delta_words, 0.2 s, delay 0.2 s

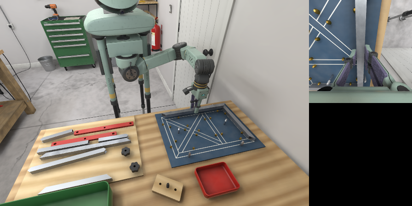R 216 534 611, 0 100 0, -22 0 98, 19. Base. Camera 1428, -1 63 78, 100 2 0

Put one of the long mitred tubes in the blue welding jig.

R right 1 down 14 away 2 close 19 B500500500
